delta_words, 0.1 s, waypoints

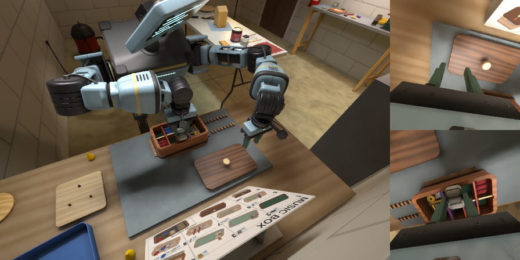R -39 560 471, -1 100 1, -93 -1 -38, 37. L 243 561 421, 1 100 1, -90 1 -44, 45. Base. Camera 681, 3 76 65, 100 -3 0

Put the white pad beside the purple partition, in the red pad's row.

R right 7 up 1 away 16 ccw 3 close 5 L left 1
